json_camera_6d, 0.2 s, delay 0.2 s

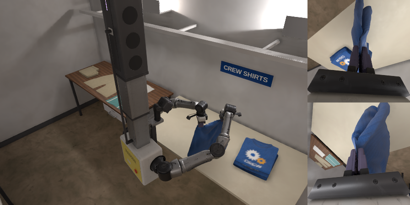R 555 136 1797, -1 49 87, 18 86 -48, 3. L 366 177 1757, 8 84 54, -1 -54 84, 6. Base. Camera 1529, -7 -83 -55
{"right": {"position": [0.555, 0.136, 1.797], "rotation": [0.984, -0.149, 0.096, 0.177, 0.857, -0.483], "gripper": 0.003}, "left": {"position": [0.366, 0.177, 1.757], "rotation": [-0.997, 0.072, 0.029, -0.014, -0.536, 0.844], "gripper": 0.006}, "base": [0.000, 0.000, 0.000]}

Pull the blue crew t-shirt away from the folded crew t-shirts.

{"right": {"position": [0.555, 0.135, 1.798], "rotation": [0.974, -0.180, 0.141, 0.226, 0.845, -0.484], "gripper": 0.001}, "left": {"position": [0.370, 0.182, 1.749], "rotation": [-0.994, 0.107, -0.022, -0.073, -0.508, 0.858], "gripper": 0.004}, "base": [0.000, 0.000, -0.001]}
